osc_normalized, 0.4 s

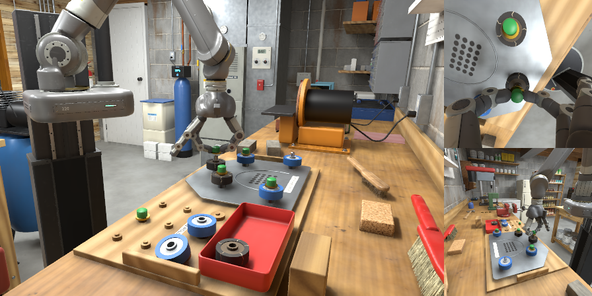R 406 307 989, 0 1 -100, -61 -79 0, 19, tips 0 -24 159, 30 117 163, 0 18 160, -30 114 166. Camera 1115 -222 1234, -76 59 -26, 61 79 1

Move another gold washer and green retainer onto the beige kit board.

[0.101, -0.252, 0.096, 0.000, 0.000, 0.000, 0.94, 0.000, 0.000, 0.000, 0.000, -0.055, 0.037, 0.000, 0.000, 0.000, 0.000, -0.053, 0.026]
